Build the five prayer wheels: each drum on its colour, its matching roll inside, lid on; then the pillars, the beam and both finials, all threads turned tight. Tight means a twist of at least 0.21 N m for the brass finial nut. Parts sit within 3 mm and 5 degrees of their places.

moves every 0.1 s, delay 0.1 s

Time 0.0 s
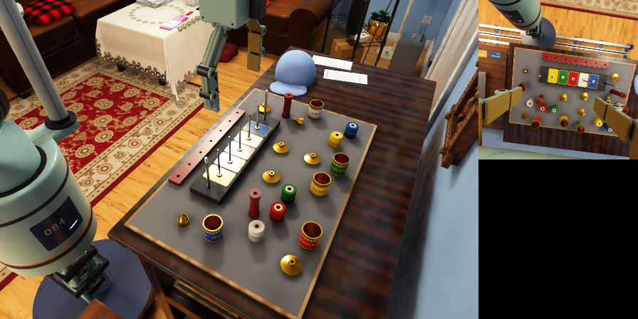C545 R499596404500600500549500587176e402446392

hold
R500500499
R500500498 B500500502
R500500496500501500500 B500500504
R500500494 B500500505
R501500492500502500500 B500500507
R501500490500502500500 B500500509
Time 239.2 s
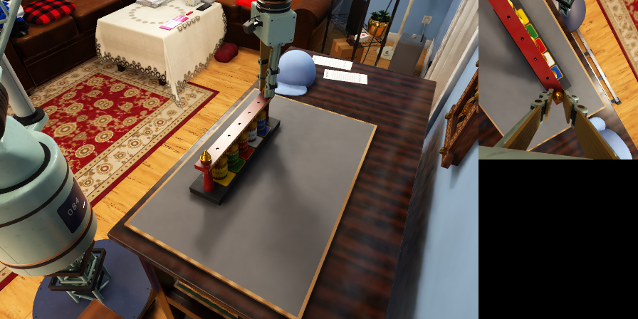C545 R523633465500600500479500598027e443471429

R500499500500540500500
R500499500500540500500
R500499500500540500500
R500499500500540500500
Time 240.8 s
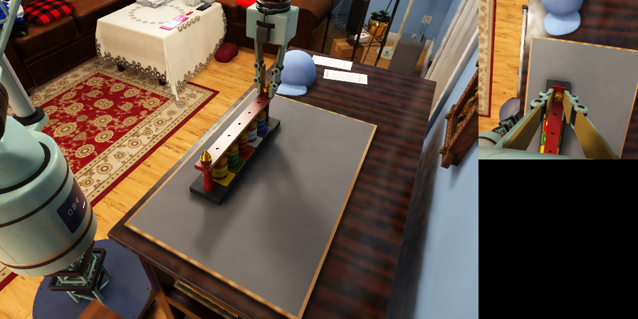C545 R523633465500600500579500439027e442471429

R500499500500519500509
R500499500500499500500
R500499500500479500500
R500500500500465500500
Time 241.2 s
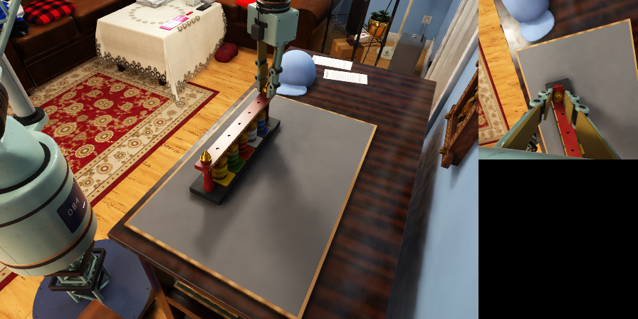C545 R524633465500600500567500426036e442470429

R500500500500460500500
R500500500500460500500
R500500500500460500500
R500500500500460500500
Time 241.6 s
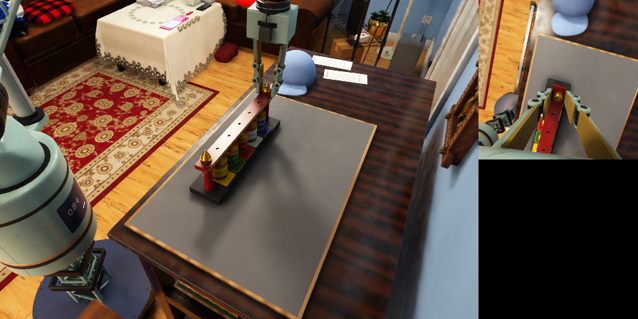C545 R524633465500600500599500484036e442470429

R500500500500460500500
R500500500500460500500
R500500500500460500500
R500500500500460500500
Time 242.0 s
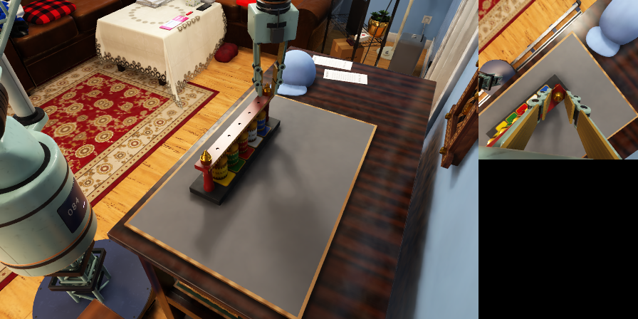C545 R524633465500600500593500536036e442470429

R500500500500460500500
R500500500500460500500
R500500500500460500500
R500500500500460500500
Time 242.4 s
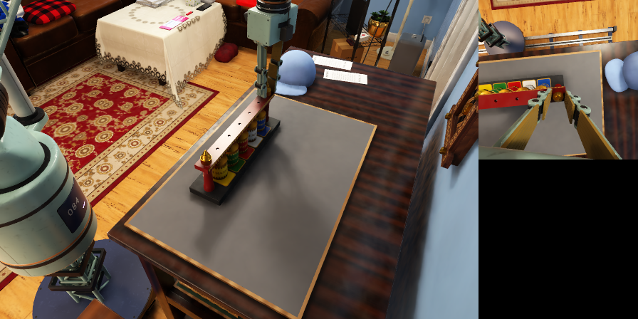C545 R524633465500600501556500583036e442470429

R500500500500460500500
R500500500500460500500
R500500500500460500500
R500500500500460500500
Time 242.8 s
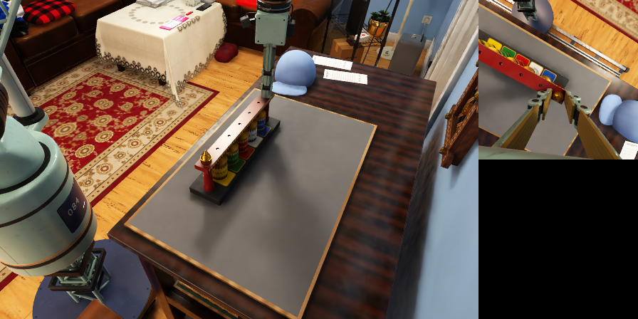C545 R523633465500600500491500600036e443471429

R500500500500461500500
R500500500500460500500
R500500500500460500500
R500500500500460499500
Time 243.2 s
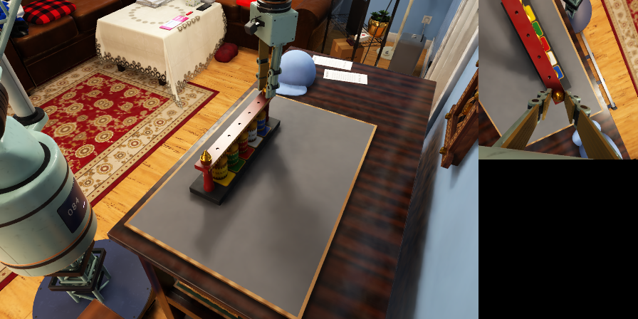C545 R523633465499600500442499581036e443471429

R500500500500461499500
R500500500500461500500
R500500500500460500500
R500500500500460500500
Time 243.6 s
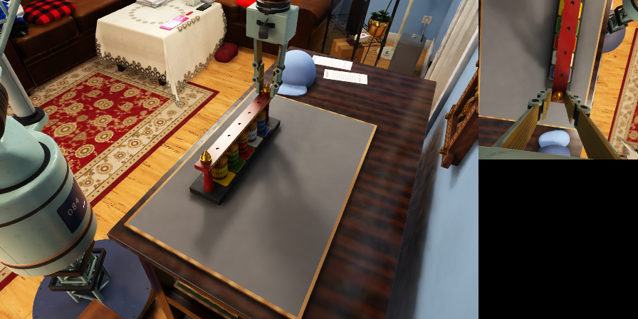C545 R524633465500600500406500534036e442470429

R500500500500460500500
R500500500500460500500
R500500500500460500500
R500499500500460500500
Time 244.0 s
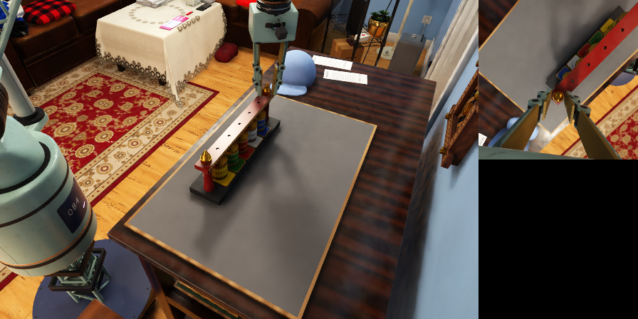C545 R523633465500600500404500474036e442470429

R500500500500463500500
R500500500500476500500
R500500500500490500482
R500500500500497500500
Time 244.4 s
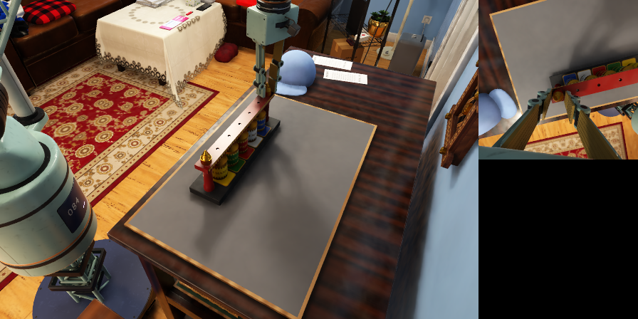C545 R523633465500600500425500434036e442471429

hold
R500500500
R500500500500500500500
hold
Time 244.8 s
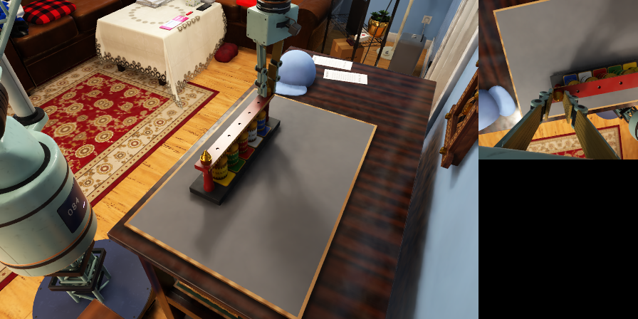C545 R523633465500600500426500433027e442470429

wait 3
R500500500500517500500
R500500500500534500500
R500500500500540500500
R500500500500540500500
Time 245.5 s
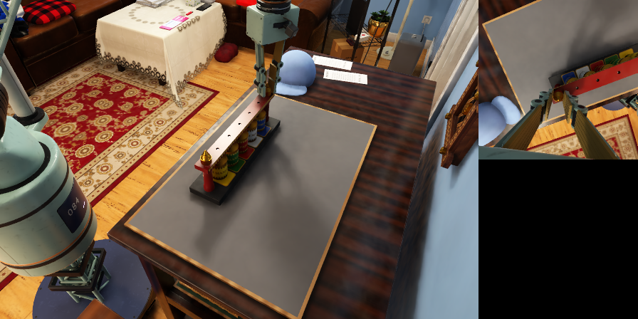C545 R523633465500600500408500461027e442470429

R500500500500540500500
R500500500500540500500
R500500500500541500500
R500500500500541500500
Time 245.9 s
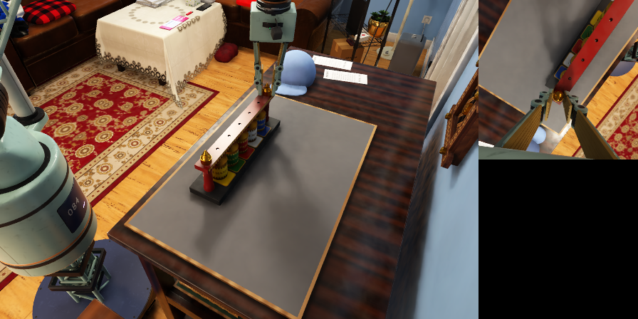C545 R524633465500600500404500528027e442470429

R500500500500540500500
R500500500500540500500
R500500500500540500500
R500500500500541500500
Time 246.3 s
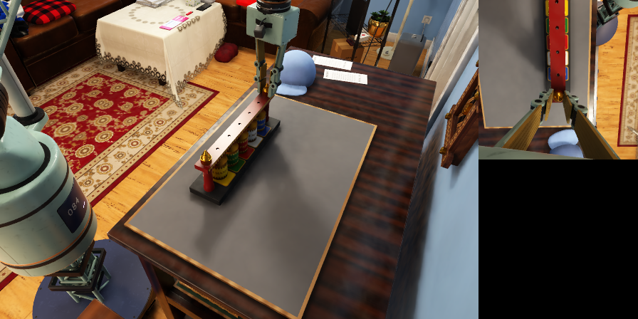C545 R524633465500600500432500573027e442470429

R500500500500541500500
R500500500500540500500
R500500500500540500500
R500500500500540500500
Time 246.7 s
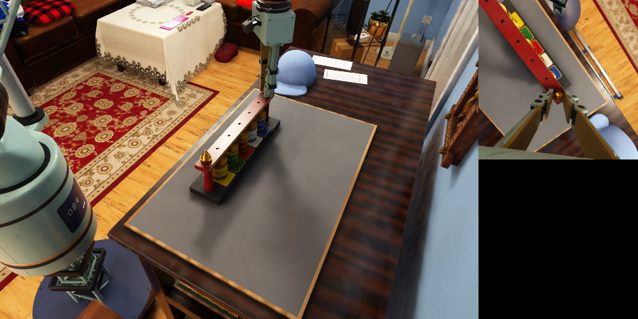C545 R524633465500600500494500600027e442470429

R500500500500541500500
R500500500500541500500
R500500500500540500500
R500500500500539500500
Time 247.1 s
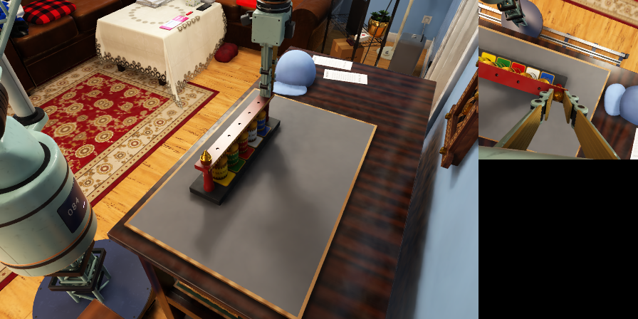C545 R524633465500600500546500589027e442470429

R500500500500532500500
R500500500500523500500
R500500501500514500500
R500500501500508500500
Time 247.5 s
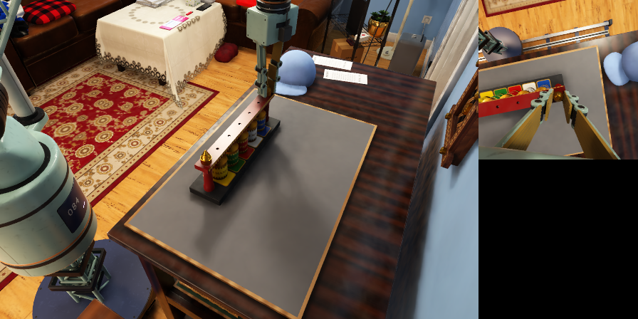C545 R524633465500600500580500561027e442471429

R500500500500505500500
R500500500500504500500
R500500500500505500500
R500500500500505500500
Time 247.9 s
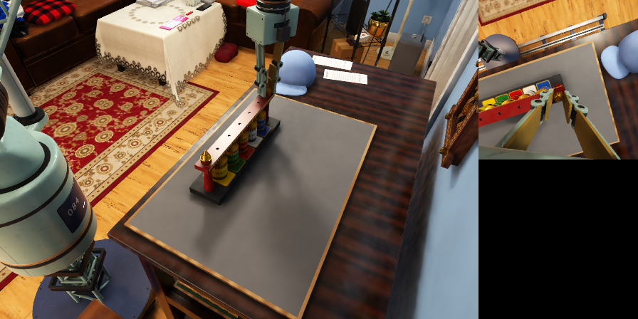C545 R523633465500600500583500556027e442471429

R500500500500505500500
R500500500500505500500
R500500500500506500500
R500500500500506500500
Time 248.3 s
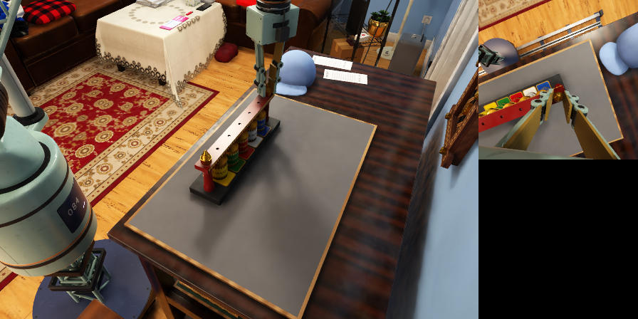C545 R523633465500600500586500551027e442471429

R500500500500505500500
R500500500500505500500
R500500500500506500500
R500500500500506500500
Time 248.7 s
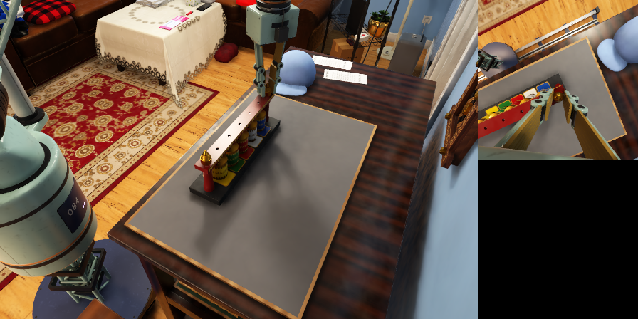C545 R523633465500600500589500545027e442471429

R500500500500506500500
R500500500500506500500
R500500500500507500500
R500500500500507500500
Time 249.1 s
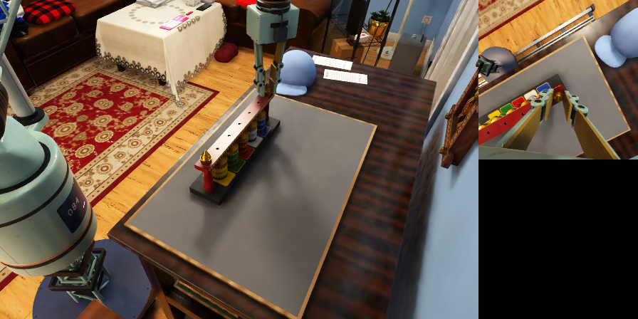C545 R523633465500600500593500537028e442471429

R500500500500505500500
hold
hold
R500500500500501500517
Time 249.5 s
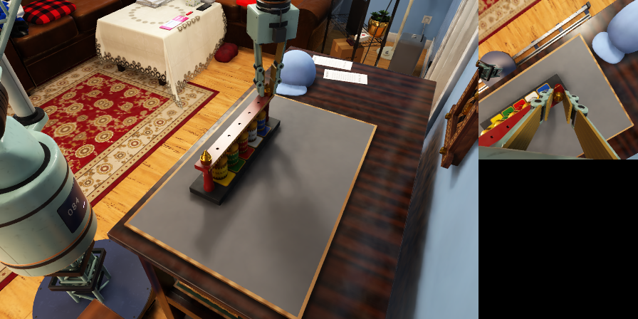C545 R523633465500600500594500534028e442471429

hold
hold
hold
hold
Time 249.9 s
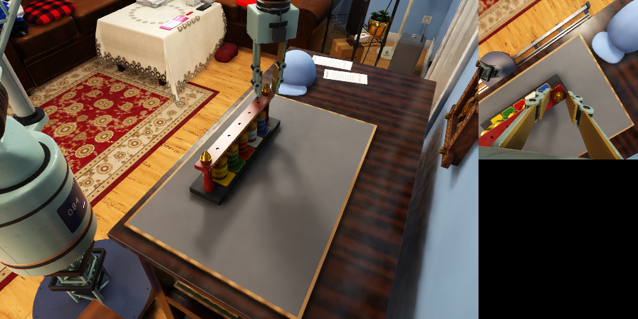C545 R523633465500600500594500533045e442471429

hold
R500499500
R500493500
R500486500500500500508
R500474500
R500464500500500500535
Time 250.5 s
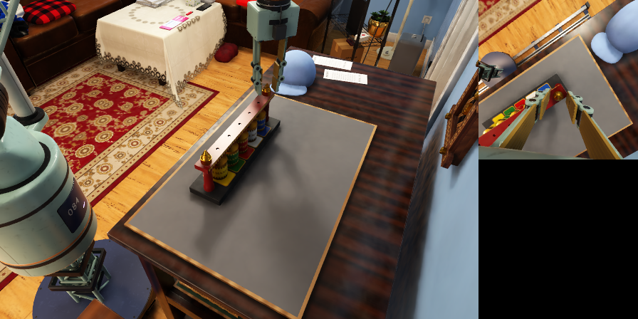C545 R523629465500600500594500533049e439468428

R499458500
R500458500
R500463500500500501500
R500470500
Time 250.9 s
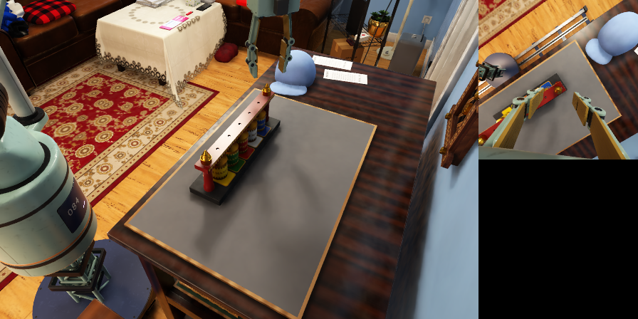C545 R523609465501600500594499533080e431462424

R500480500
R500488500
hold
R501499500
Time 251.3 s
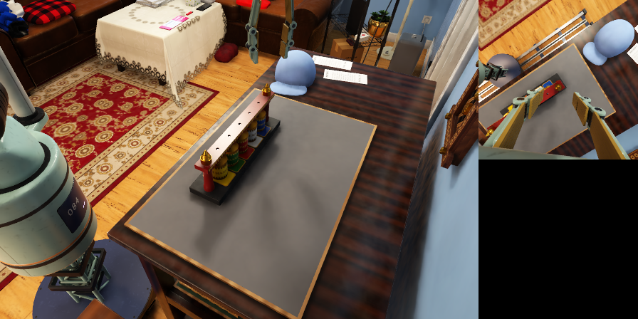C545 R523603465500600500594500533080e429461423

hold
R500500500
hold
hold
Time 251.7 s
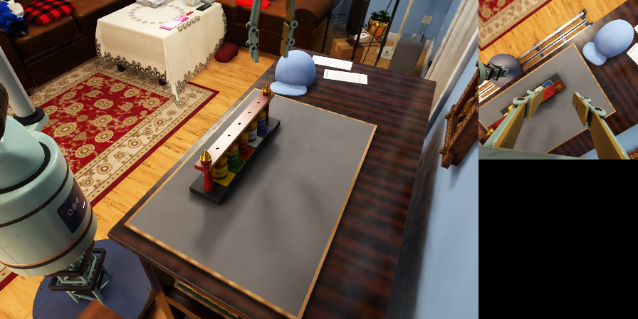C545 R524603465500600500594500533080e429461423

hold
hold
hold
hold
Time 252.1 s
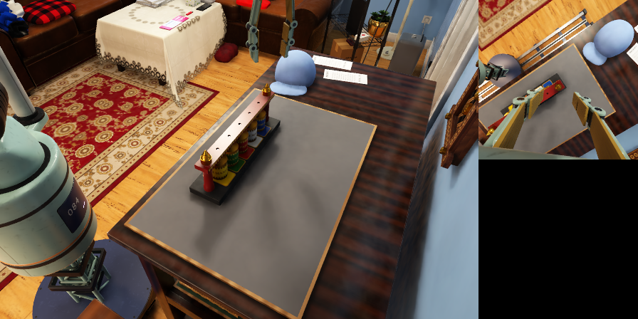C545 R524603465500600500594500533080e429461423

hold
hold
hold
hold
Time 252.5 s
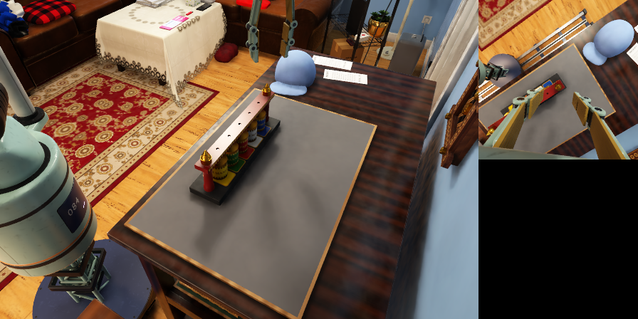C545 R523603465500600500594500533080e429461423

done
